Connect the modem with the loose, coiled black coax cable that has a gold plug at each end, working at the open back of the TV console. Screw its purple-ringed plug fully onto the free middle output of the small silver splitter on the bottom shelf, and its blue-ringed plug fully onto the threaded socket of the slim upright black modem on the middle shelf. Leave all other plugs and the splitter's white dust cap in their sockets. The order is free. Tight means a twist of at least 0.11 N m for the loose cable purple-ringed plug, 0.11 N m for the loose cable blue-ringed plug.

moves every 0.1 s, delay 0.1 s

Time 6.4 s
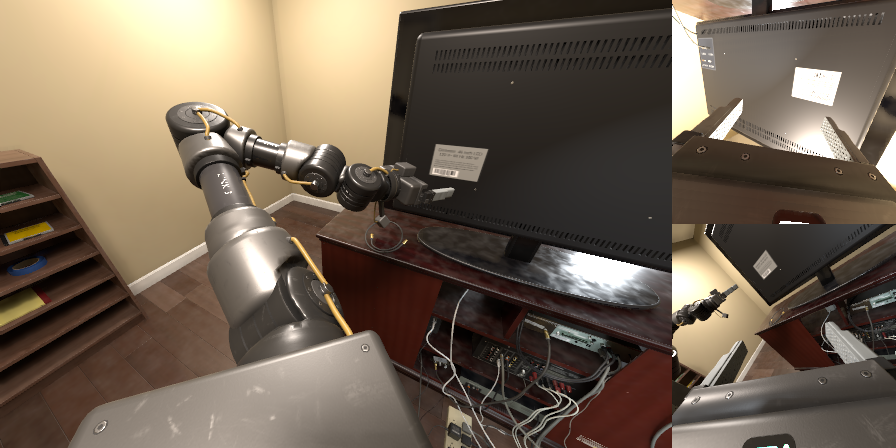C531 R606583253496507600590543500110e586621147 L555547385586512549452489587110e434518366 E574531

hold
E490504
E465512
E433523
E408532
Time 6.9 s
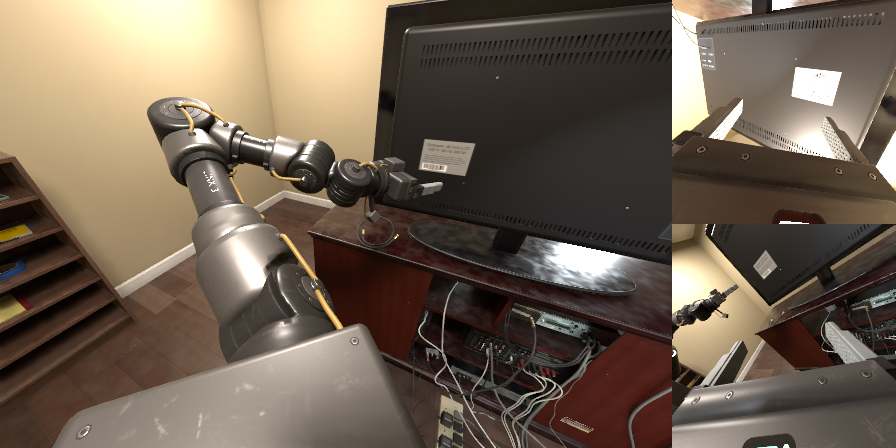C533 R607585252493507600590543503110e590624146 L552549382585512552449489586110e431521359 E570533

E402534
E418529
E449518
hold
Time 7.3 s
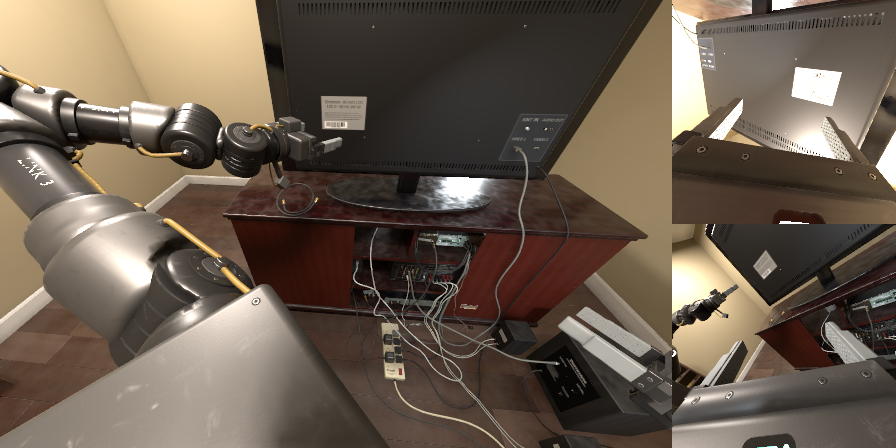C540 R592588290457507590582543536110e616626184 L493552390560512579421489561110e389523324 E548540

hold
hold
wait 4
L501498500500500499500
L504494500501501497500
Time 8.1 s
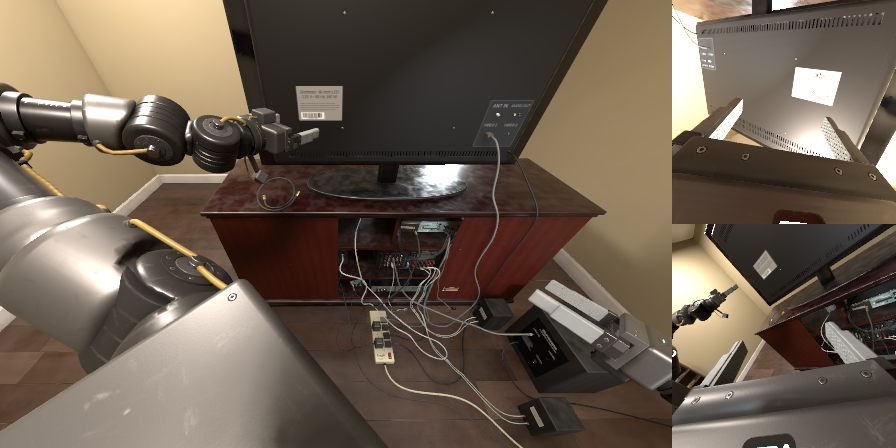C541 R586578301449507586579543543110e619616198 L478542392553512584416489554110e381513317 E545541

L509489499502501494500
L512483499503502491500e502509510
L515477498504503487500e501510511
L517470498505503484500
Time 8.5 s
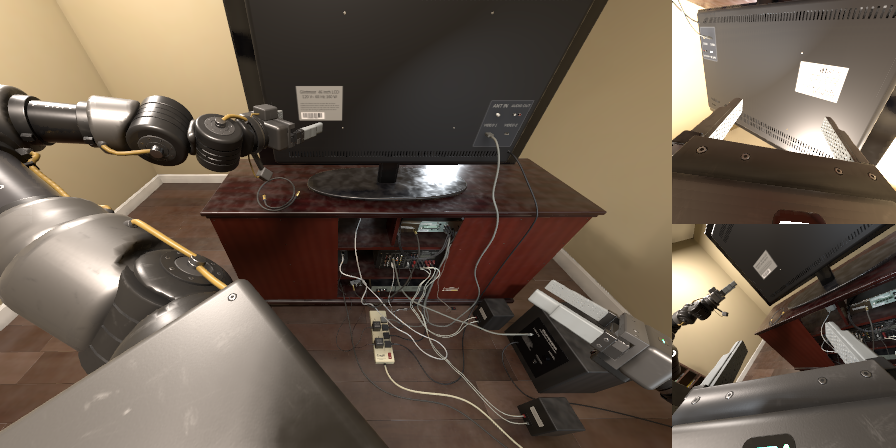C541 R586578301449507586579543543110e619616198 L481538392554506584417494555110e381515320 E545541

L517464496505503480500
L516459496505504477500e503523521
L513455494504504474500e505523522
L510451493503504471500e508525525
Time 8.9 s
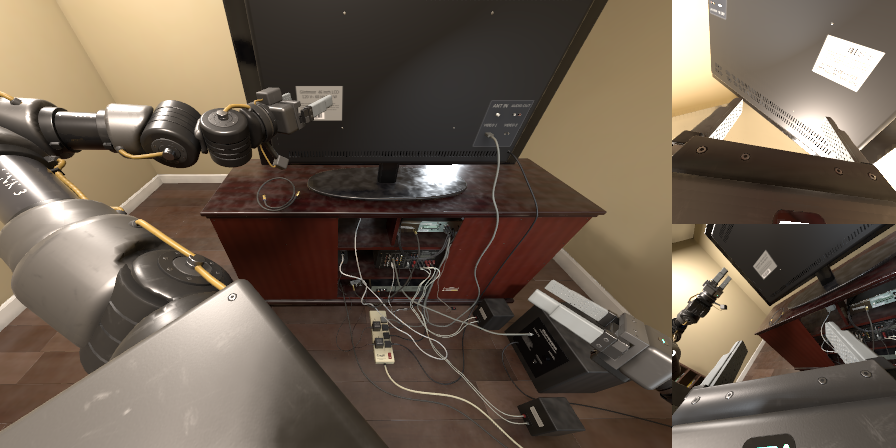C541 R586578301449507586579543543110e619616198 L488525391557487581420511559110e382522326 E545541

L504448492502504468500e510533528
L497448493501504464500e514535532
L489451494499504461500e519537534
L481456497495505459500e522538534
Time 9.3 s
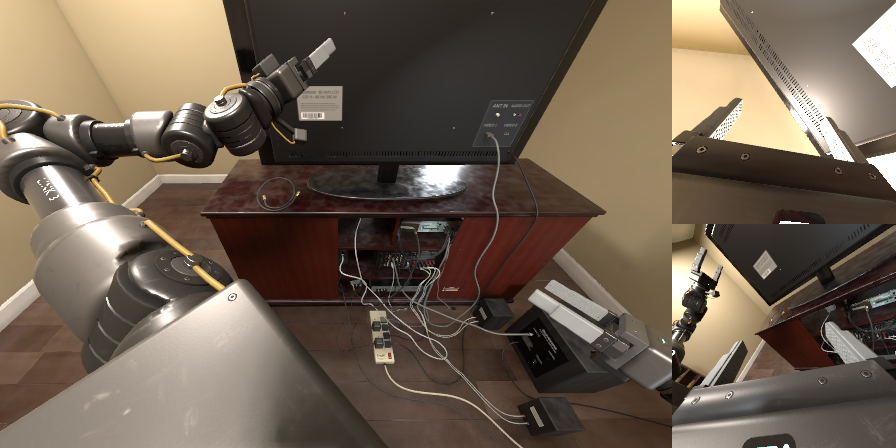C541 R586578301449507586579543543110e618616198 L489506388550462578434541563110e385532336 E545541

L475461500492507457500e525541534
L470468504490508455500e533541536
L468480509487510455500e538542536
L469489514484511455500
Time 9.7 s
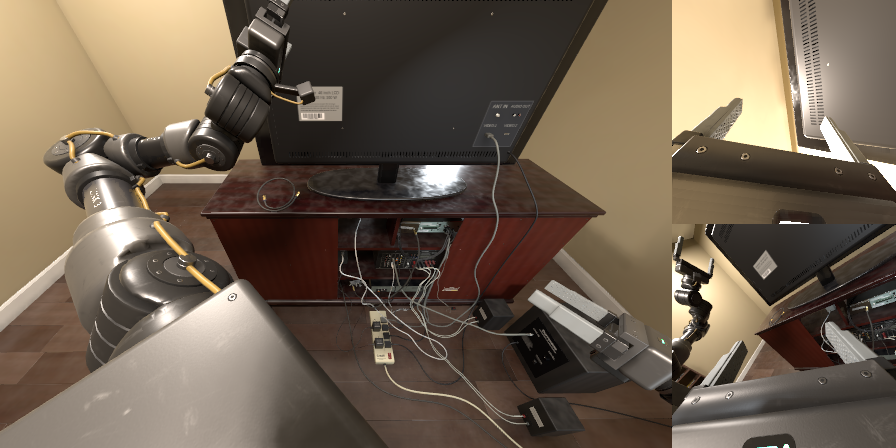C541 R586578301449507586579543543110e618616198 L480492388531447579473575561110e394547348 E545541

L470498521482512455500e546544530
L471502524482512456500e552544530
L473507529483512458500e555541527
L470511534483510460500e554538521
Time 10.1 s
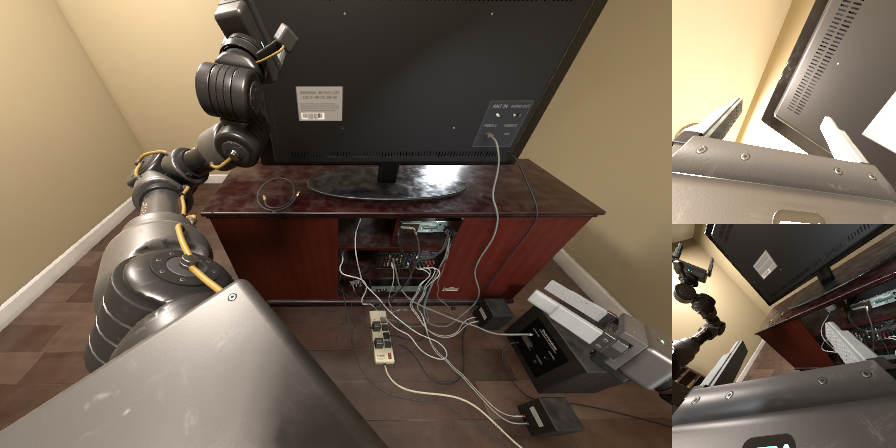C541 R586578301449507586579543543110e619617198 L470490394514453587530586541110e411562360 E545541

L466518537482507462500e551538513
L463527538481504465500e549539507
L461536538481503466500e548537503
L461544534483503469500e547534500
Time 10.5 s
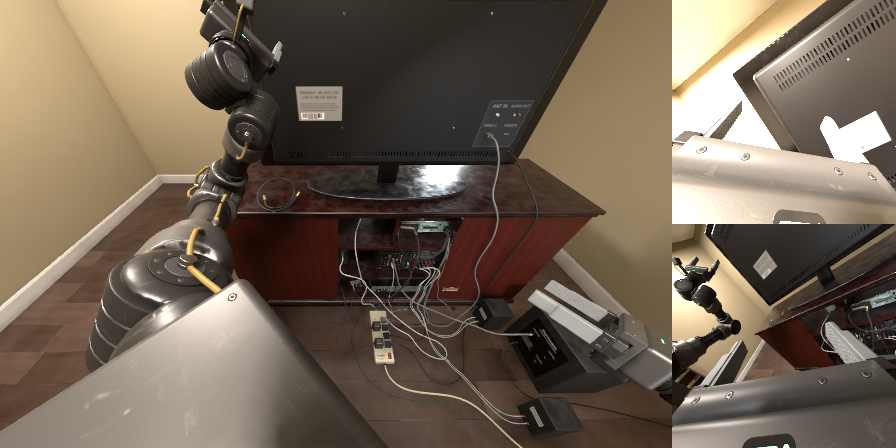C541 R586578301449507586579543543110e618616198 L458496407505471595573566517110e432577366 E545541

L462550528485504471500e548530497
L465554521487504474500e549528494
L467557515489503476500e551524492
L470559510492502479500e552518491
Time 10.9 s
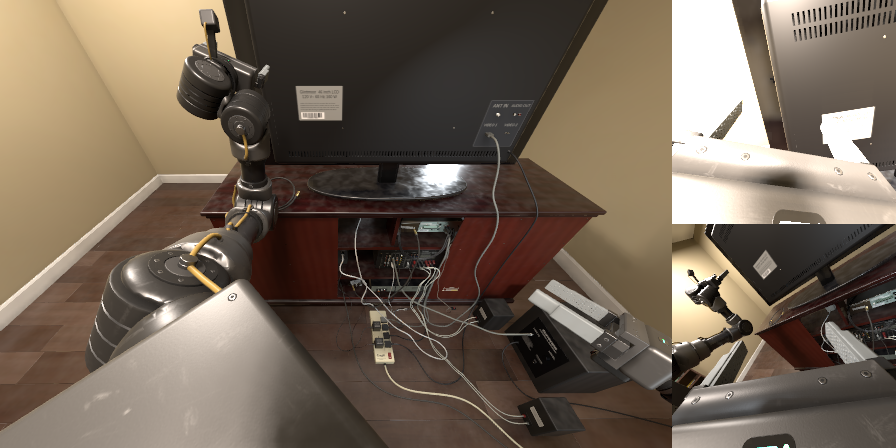C541 R586578301449507586579543543110e619616198 L444514418503490599594535500110e453589365 E545541

L473562505494500482500e554513490
L478566502494499484500e554509488
L483570501494497485500e554503487
L489571499493496487500e553496487
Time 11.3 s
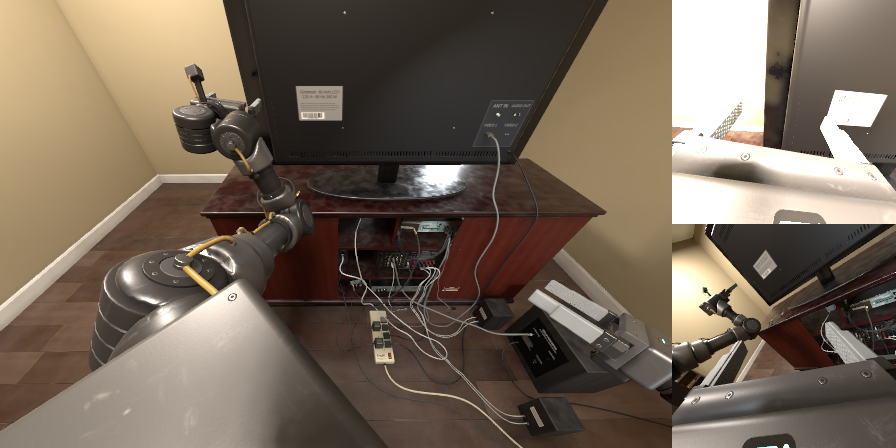C541 R586578301449507586579543543110e619616198 L434538421505498600599509496110e475594362 E545541

L495570498493495489500e551487488
L498568496492493491500e549477489
L501562495490490493500e547468492
L502552494488489495500e541461494
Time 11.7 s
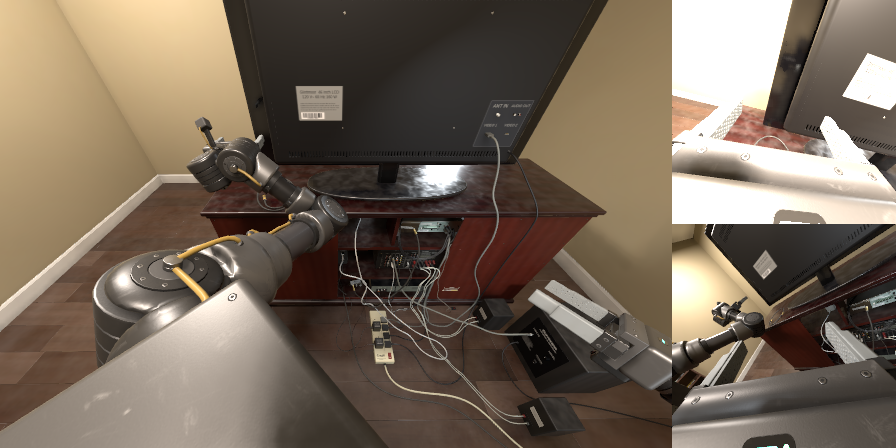C541 R586578301449507586579543543110e619616198 L431564420499506600600493501110e496588358 E545541

L502541494488490498500e532454497
L502531494488491499500e522452500
L504525494487492500500e517453500
L507521495487495500500e511454501
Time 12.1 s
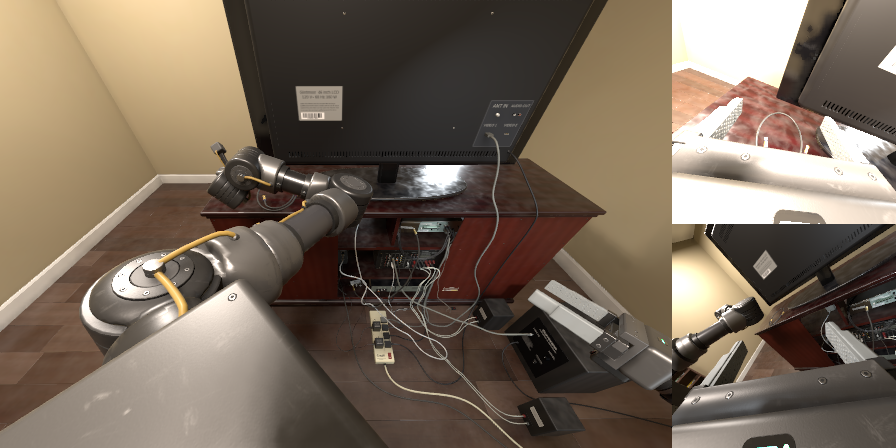C541 R586578301449507586579543543110e618616198 L432581417486520597598490516110e509570357 E545541

L510518494487497500500e508455499
L512515494488499499500e505457500
L514514494489500499500e505461496
L516512495490501499500e504463497
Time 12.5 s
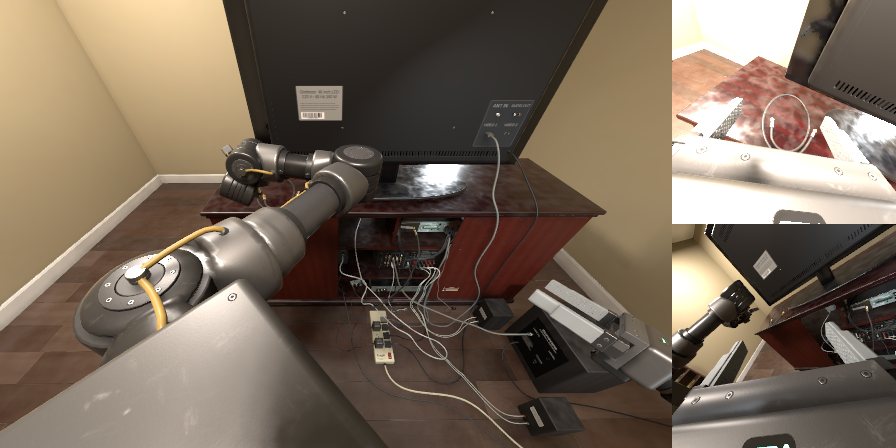C541 R586578301449507586579543543110e619616198 L435588415482536592597494522110e512554356 E545541

L516510495491502499500e502468498
L515507495492503499500e499472498
L513505496493503499500e499477498
L511506496494503499500e499481497
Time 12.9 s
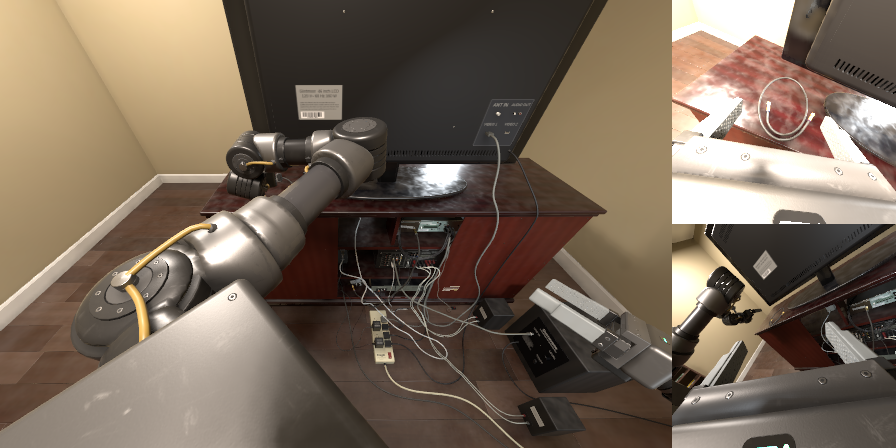C541 R586577301449507586579543543110e619616198 L441592413484547587598495520110e513541355 E545541

L509504498496502499500e499485498
L506502498e500492499
L503501499499501500500
hold
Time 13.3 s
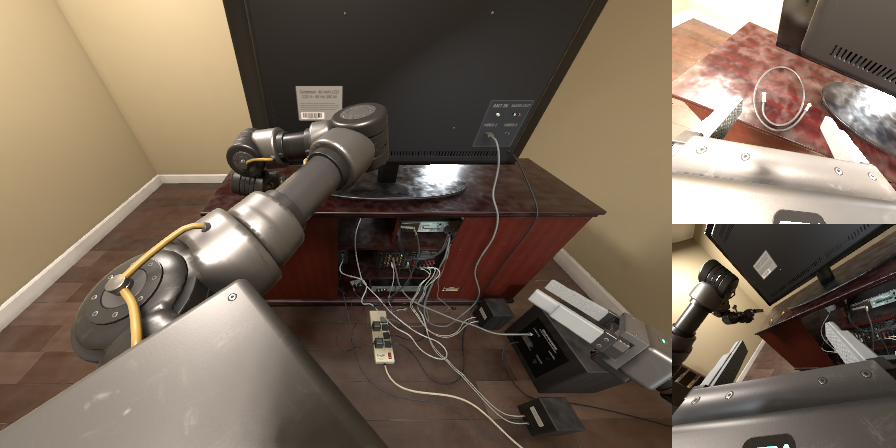C541 R586578301449507586579543543110e618616198 L445594412487552585598495518110e513536354 E545541

hold
hold
L495505508497499500482
L490511516495498499460
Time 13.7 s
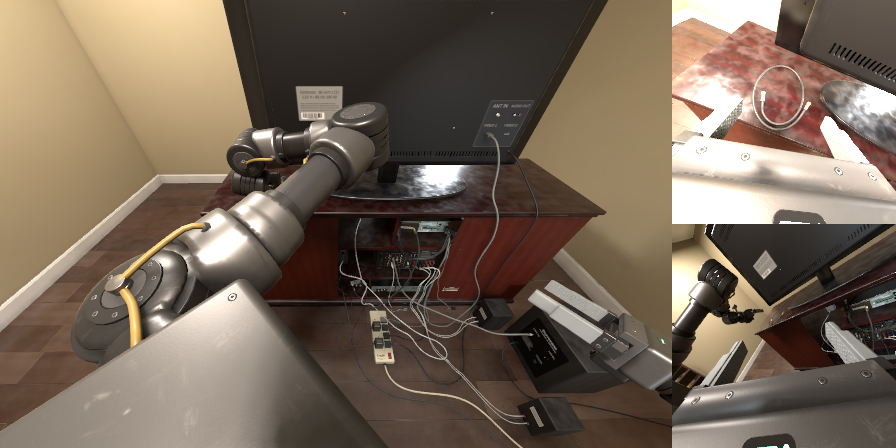C541 R586578301449507586579543543110e618616198 L445594412488552584598496517110e513536354 E545541

L484519526492496499460
L481523531491495499460
L480525534490495499460
L480525534490495499460
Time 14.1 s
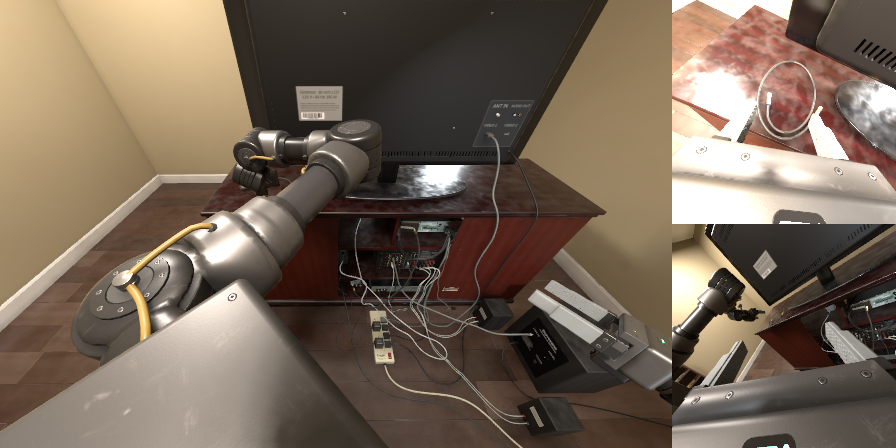C541 R586578301449507586579543543110e618616198 L439602422484561577597497522066e511543356 E545541

L479525534490495499465e475514515
L480525533490495499500e472510516
L483521527492496500500e475506513
L488515520494497500500e481506511
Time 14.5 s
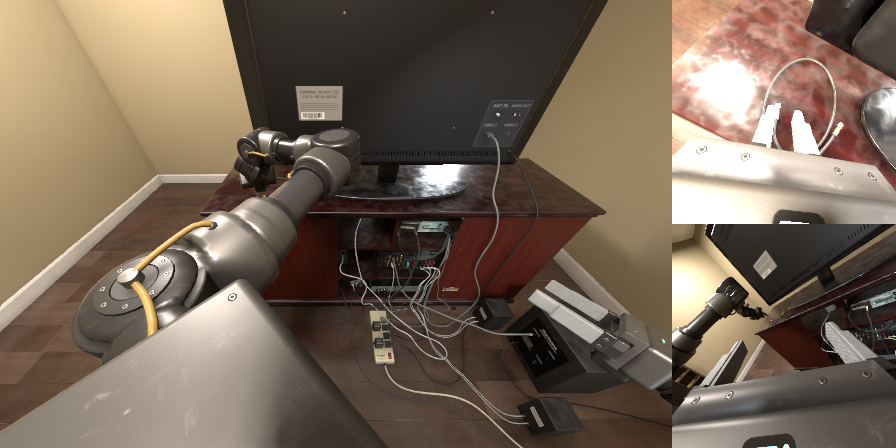C541 R586578301449507586579543543110e619616198 L432611435481572567596499529024e502549362 E545541

L493507511
hold
hold
hold
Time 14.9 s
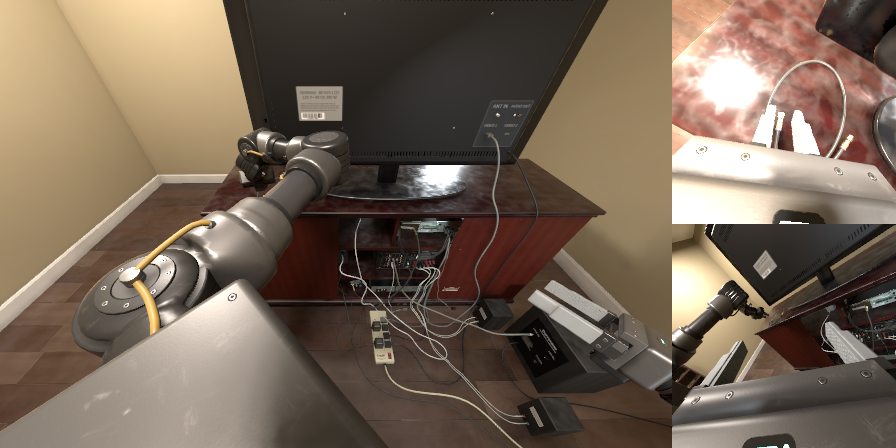C541 R586578301449507586579543543110e619616198 L429615439479574564595500531024e497551365 E545541

hold
L500503501503500501500
L499506502507499503500
L499509504511499504500
L499510505514499505500
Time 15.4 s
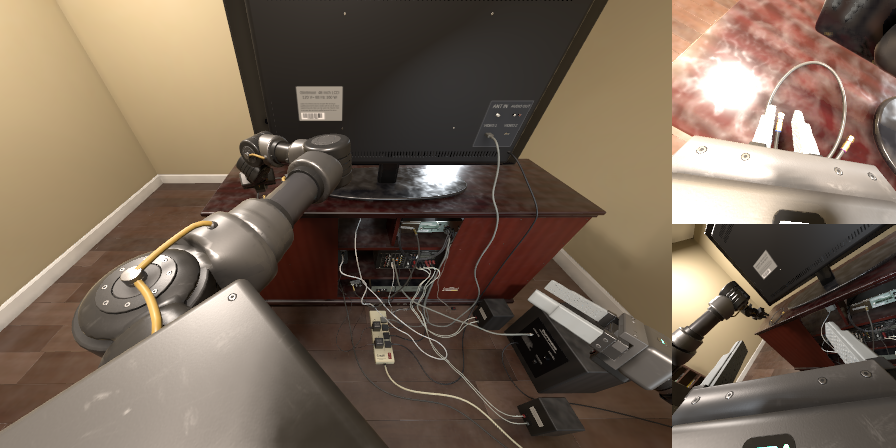C541 R586578301449507586579543543110e619616198 L429616440478571567595500531024e499554364 E545541

L499511504516499505500
L498511504516499506500
L499509503513499505500
L500506502510499504500
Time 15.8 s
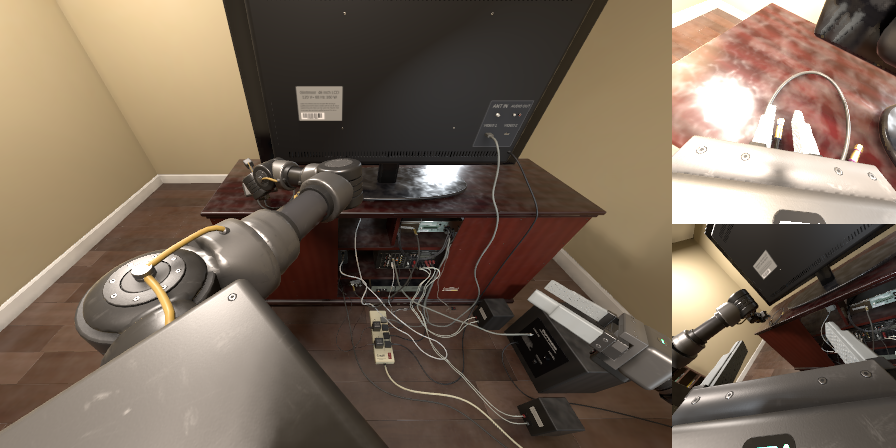C541 R586578301449507586579543543110e618616198 L428620442473555579595500533024e505566360 E545541

hold
hold
hold
hold
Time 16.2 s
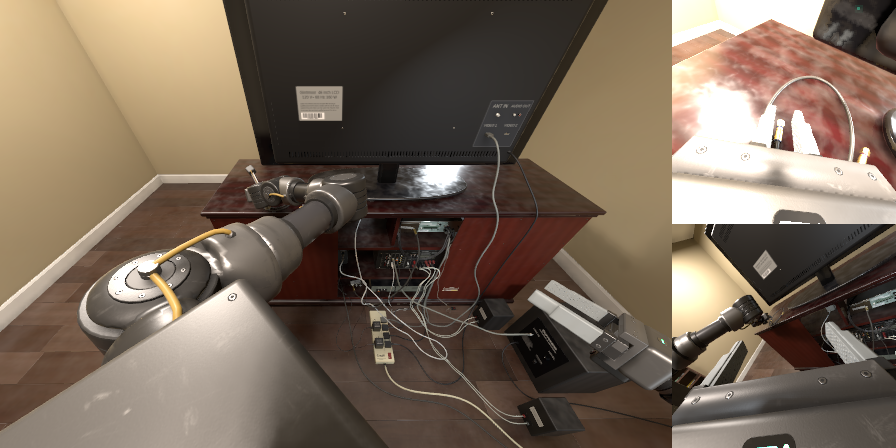C541 R586578301449507586579543543110e618616198 L428621442470547583594500533024e507571357 E545541

L499500500e500508498
Le502528491
Le501546484
Le496555481
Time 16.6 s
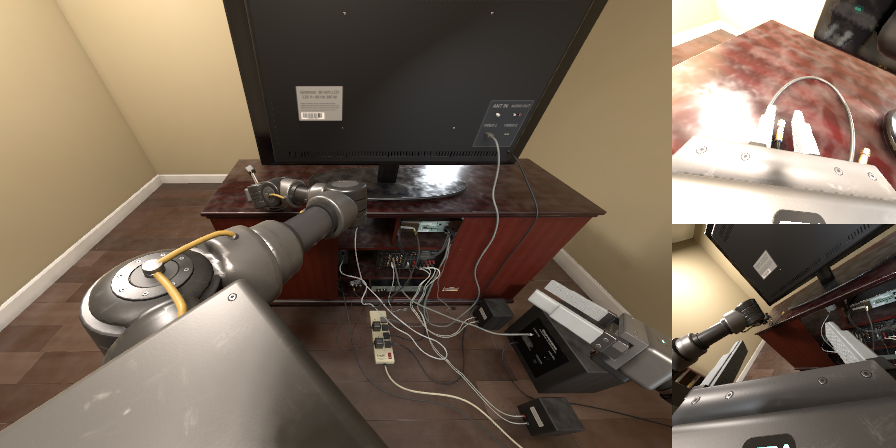C541 R586578301449507586579543543110e618616198 L428621442470547583594500533024e507575356 E545541

Le491554480
L500500500e486553480
Le480551480
Le475549480
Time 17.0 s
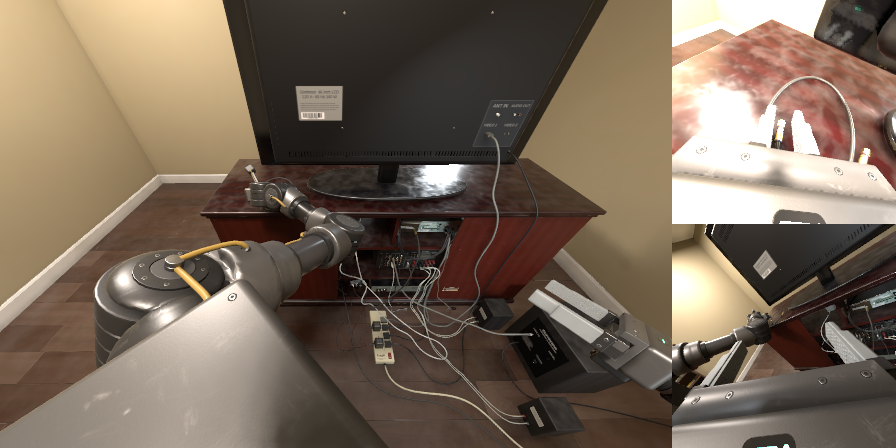C541 R586578301449507586579543543110e619616198 L428621442470547583594500534024e504595349 E545541

Le470546480
Le465543481
Le461539481
Le458535482
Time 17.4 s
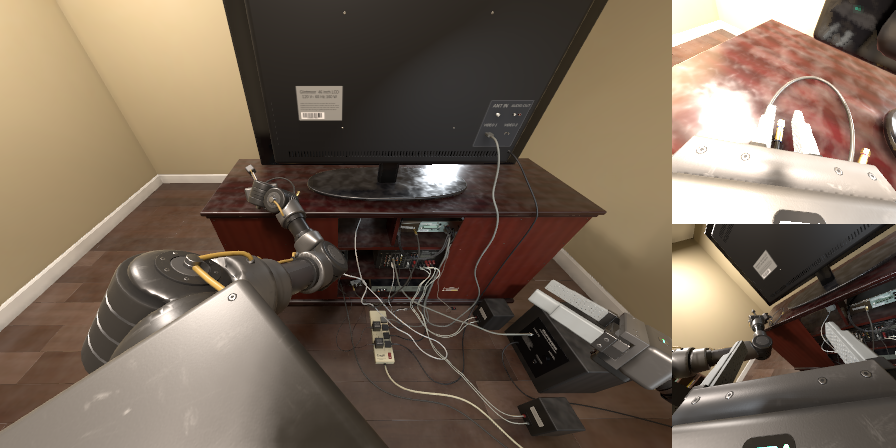C541 R586578301449507586579543543110e619616198 L428621442470547583594500534024e493613341 E545541

Le454531483
Le451527484
Le449522486
Le459514489
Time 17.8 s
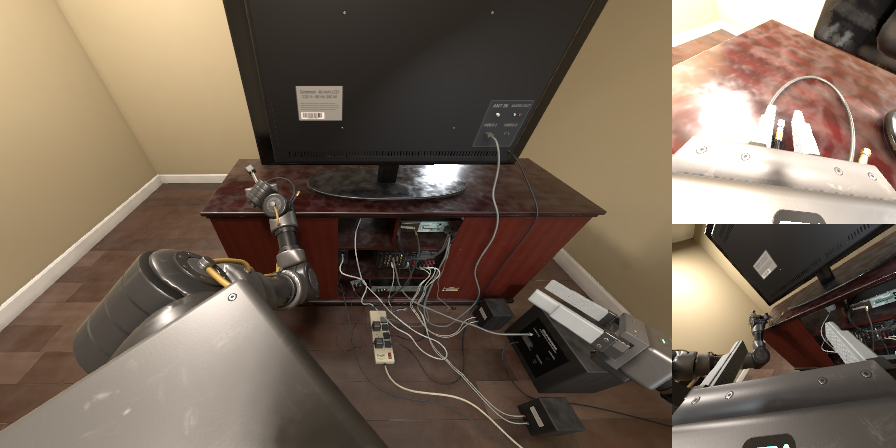C541 R586578301449507586579543543110e619616198 L428621442470547583594500534024e476626335 E545541

L501500500
hold
hold
hold
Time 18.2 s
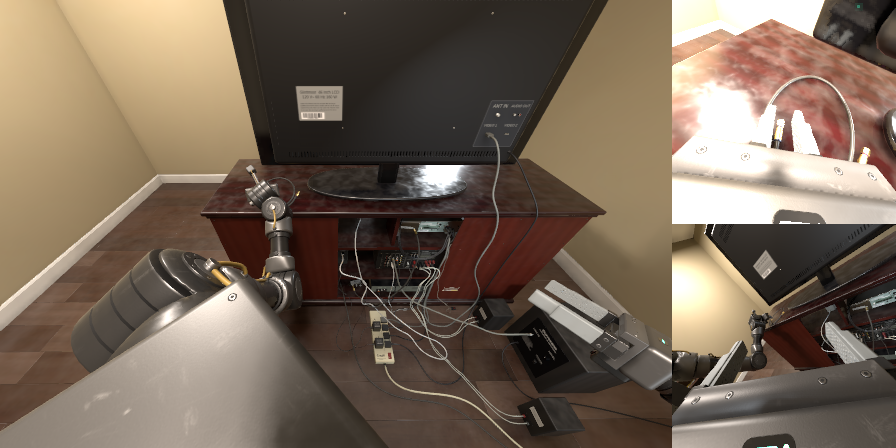C541 R586578301449507586579543543110e619616198 L429621442470547583594500534024e465629332 E545541

hold
L500502499500501500495
L501505498
L500508499
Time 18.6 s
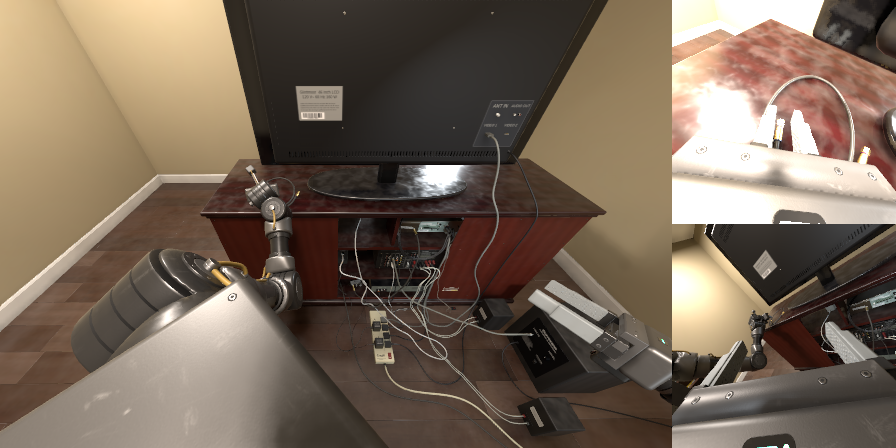C541 R586578301449507586579543543110e619616198 L429622442471547583594500533019e466629332 E545541

L500509501
L500510501
L500509501
L499506501
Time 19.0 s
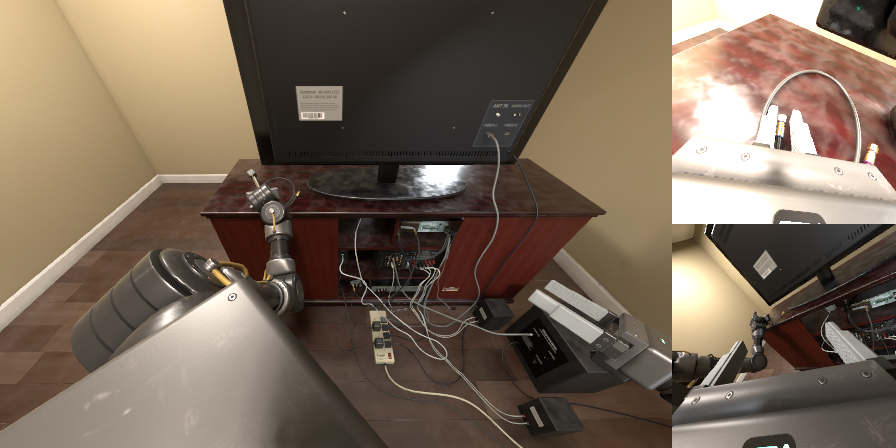C541 R586578301449507586579543543110e619616198 L429626442471547583595500533019e466630331 E545541

L499504500
L500502500
hold
hold
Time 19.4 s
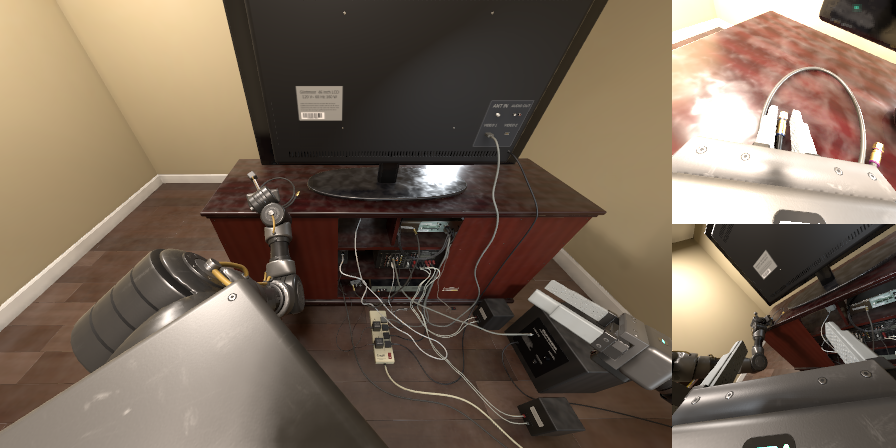C541 R586578301449507586579543543110e619616198 L429627442471547583595500533019e467631330 E545541

L500499500500500500481
hold
hold
hold
hold
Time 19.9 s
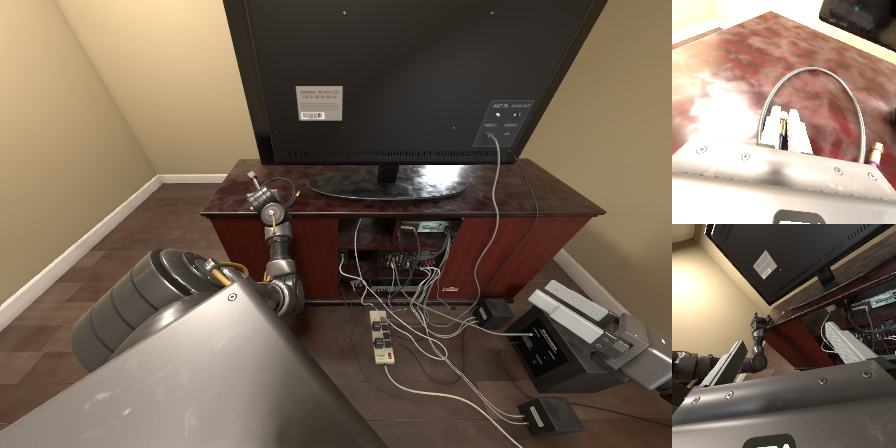C541 R586578301449507586579543543110e619616198 L428627442471547583595500533012e467631330 E545541

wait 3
L500499500498500507500
L500498500495500514500
L501498500493500519500
L501498500493500519500
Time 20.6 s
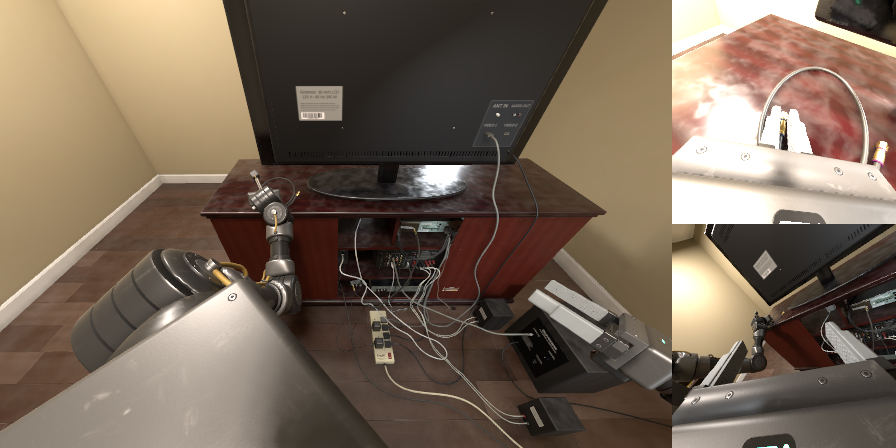C541 R586578301449507586579543543110e618616198 L428627442469547583594506533011e464631330 E545541

L500498500493499519500
L500498500494499517510
L500499499496500511503
L500500500499500503500
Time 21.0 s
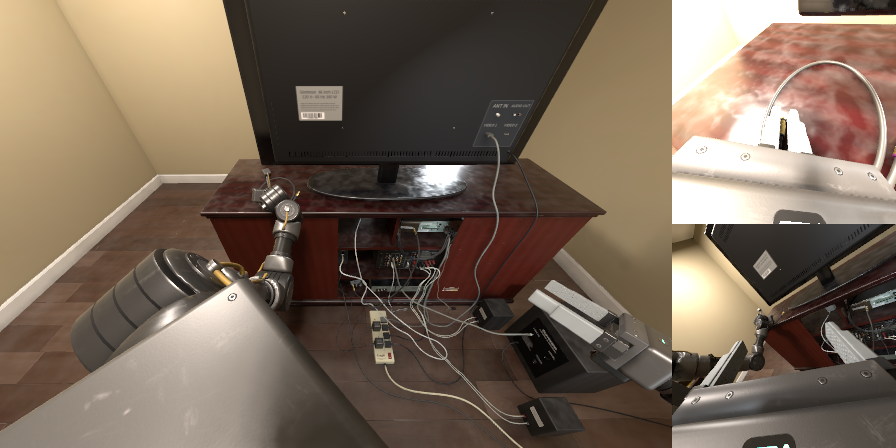C541 R586578301449507586579543543110e619616198 L429626442455544578588535531011e459629333 E545541

L500501500502500493500
L500502500505500486500
L500502500507500482500
L500502500507500480500
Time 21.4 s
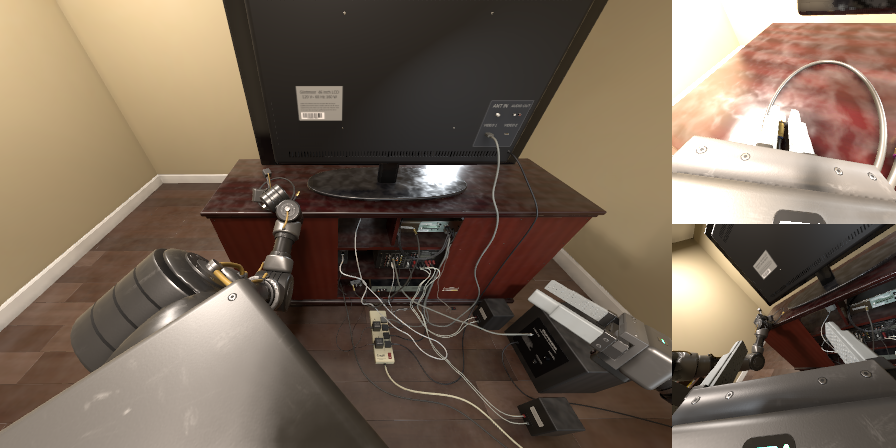C541 R586578301449507586579543543110e619616198 L429626442457545579590531531015e459630332 E545541

L500504500506500481500
L500503500506500483500
L500501499504500489500
hold
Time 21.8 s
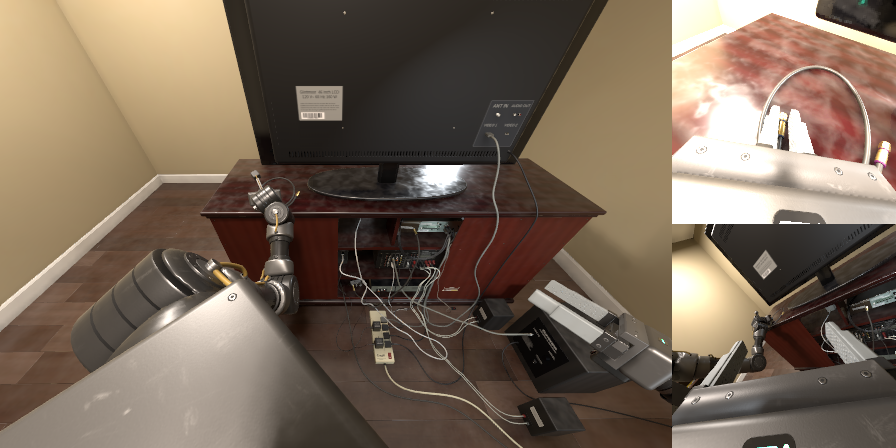C541 R586578301449507586579543543110e619616198 L429627442469547582594505533014e464631330 E545541

hold
L500501500500500500486
hold
L500500500
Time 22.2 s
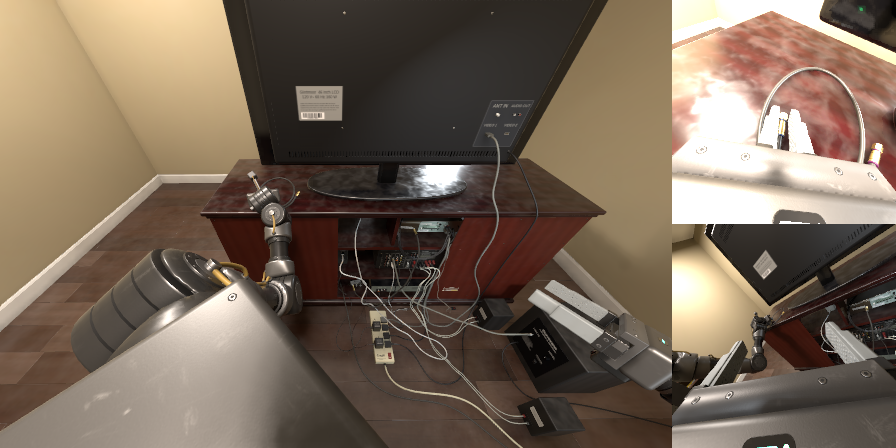C541 R586578301449507586579543543110e619616198 L429627442471547583594500533014e465631330 E545541

hold
hold
hold
L500499500498500507500
L500498500496500513500
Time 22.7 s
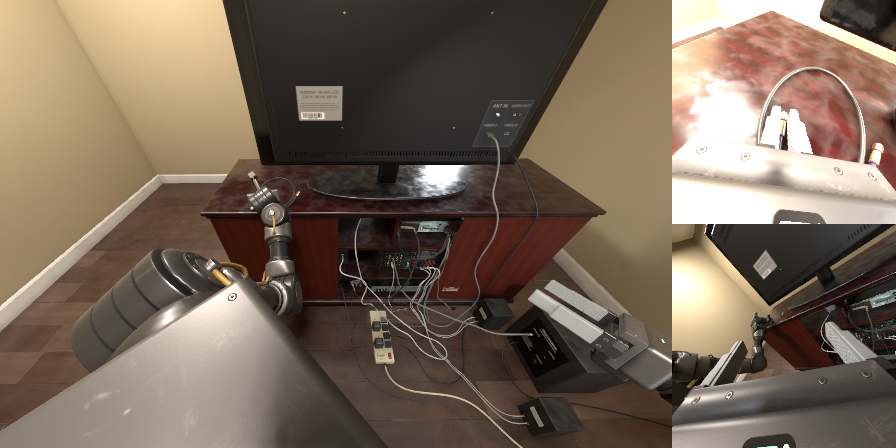C541 R586578301449507586579543543110e619616198 L429627442470547583594500533011e465631330 E545541

L500497500494500517500
L500497500494500517500
L500498500494500517500
L500498500494500517500
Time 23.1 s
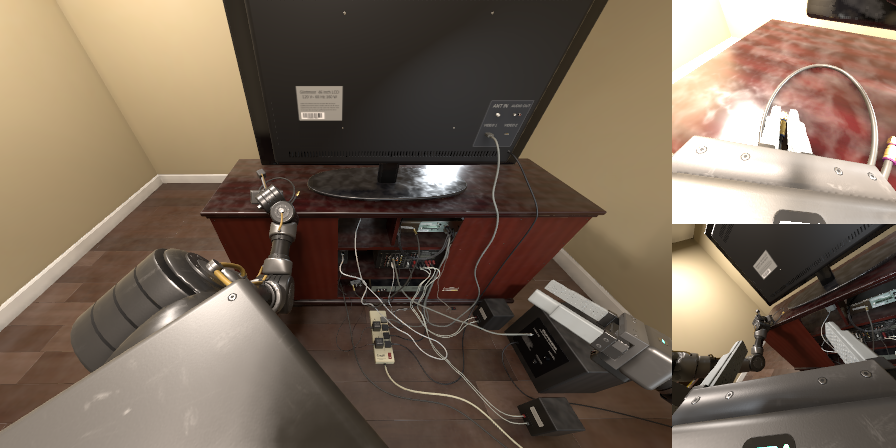C541 R586578301449507586579543543110e619616198 L429626442460545580592523532011e460630331 E545541

L501498500493500517500
L501497500494500516500
L501499500496500510500
hold
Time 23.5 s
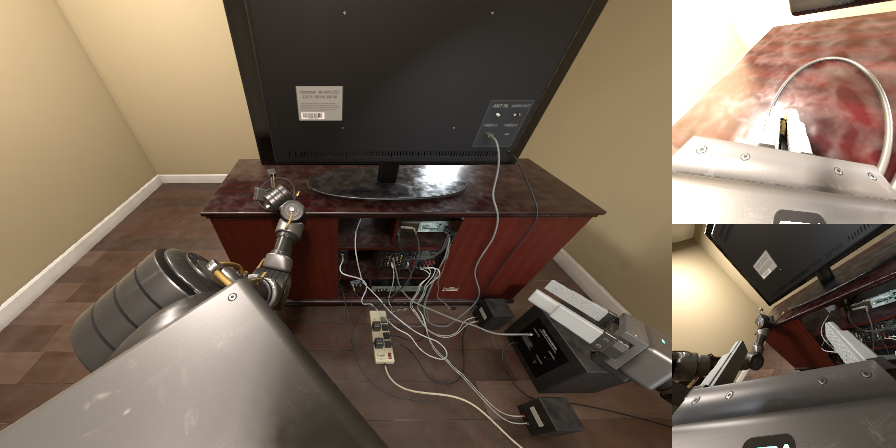C541 R586578301449507586579543543110e619616198 L429625442451542576584545529011e457629334 E545541

hold
L500500500500500500500
hold
L500499500500500500510
L500499500500500500504
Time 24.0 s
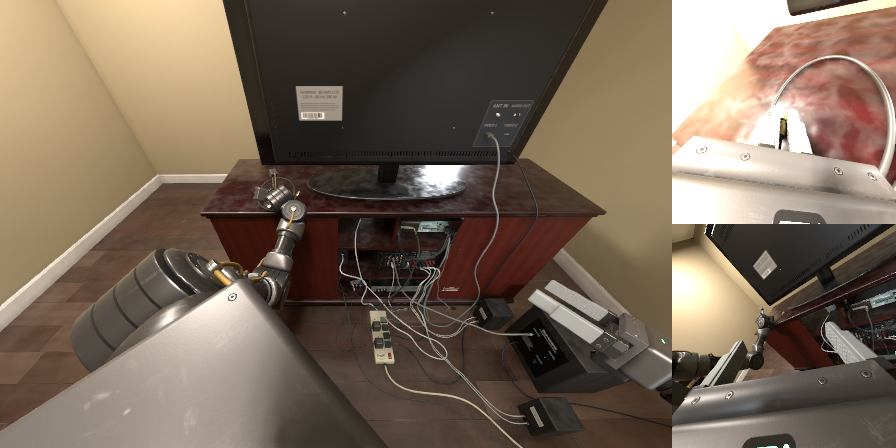C541 R586578301449507586579543543110e619616198 L429626442450542576583547529011e457628334 E545541

hold
hold
hold
hold
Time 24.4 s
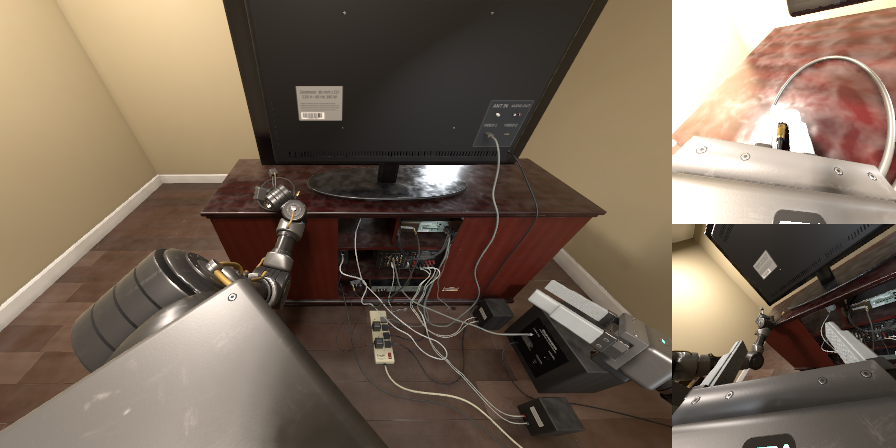C541 R586578301449507586579543543110e619616198 L429625442450542576583547529015e457628335 E545541

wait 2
L499500499502500494500
L499501499505500487500
L498502499506500483500
L498502499506500483500
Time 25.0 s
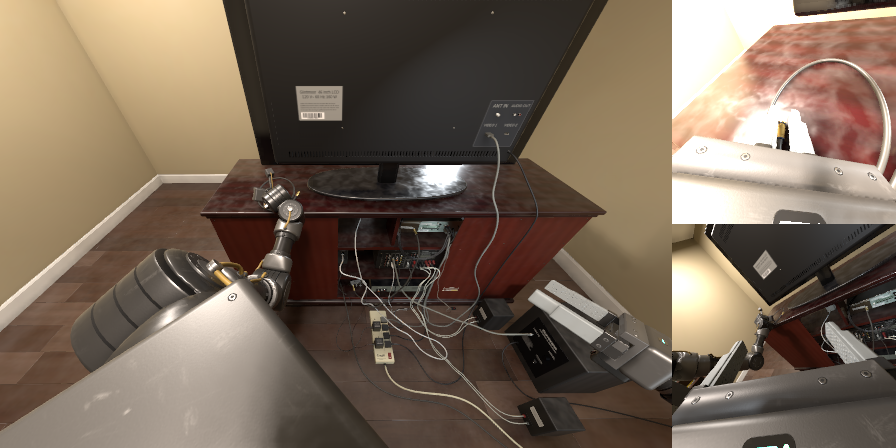C541 R586578301449507586579543543110e618616198 L429626442453543577587540530015e457629333 E545541

L498502499506500483500
L499502500506500483500
L499502500507500483500
L499502499506500484500
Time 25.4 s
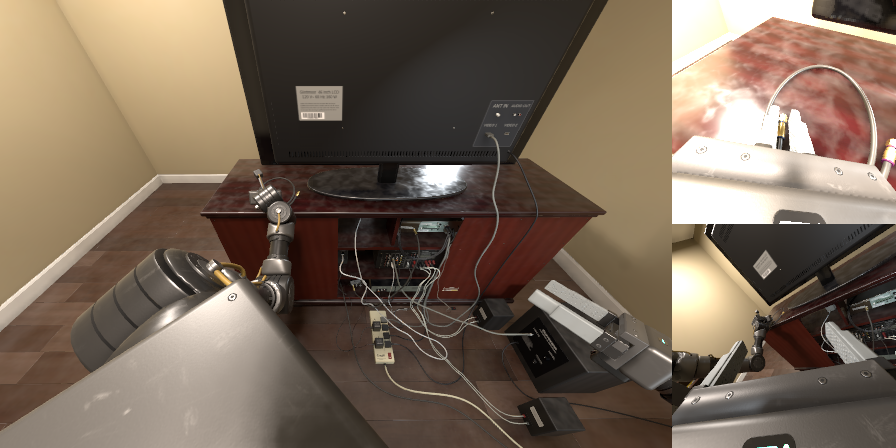C541 R586578301449507586579543543110e619616198 L428626442465547581594513533015e460631331 E545541

L499502499504500490500
L500500500502500496500
hold
L500500500500500500485
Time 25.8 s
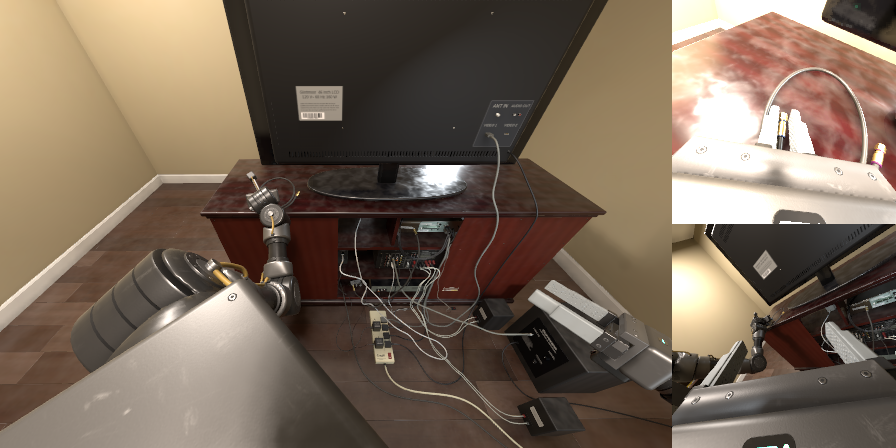C541 R586578301449507586579543543110e619616198 L428627442471547583594500533015e464631329 E545541

hold
hold
hold
hold
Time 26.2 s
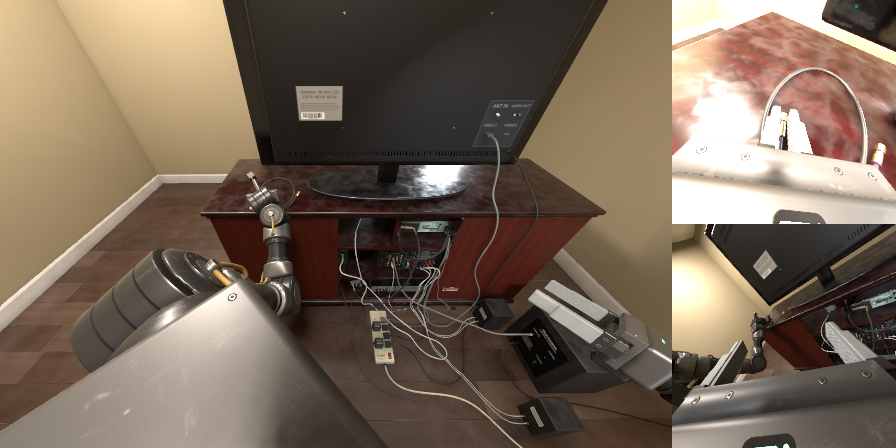C541 R586578301449507586579543543110e619616198 L428627442471547583594500533011e464631329 E545541

hold
L500499500497500507500
L501498500495500514500
L501497500493500519500
L500497500493500520500
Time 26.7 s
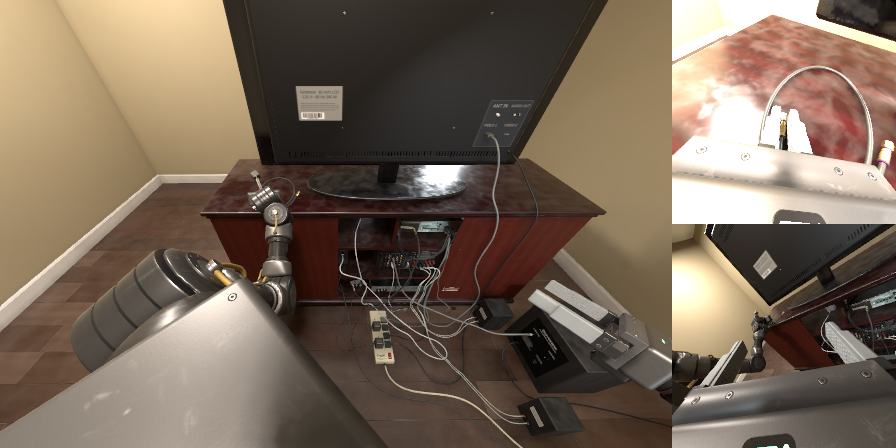C541 R586578301449507586579543543110e619616198 L428627442465547581594512533011e461631330 E545541

L500497500493500520500
L501498500493500518510
L500499500495500512504
L500499500
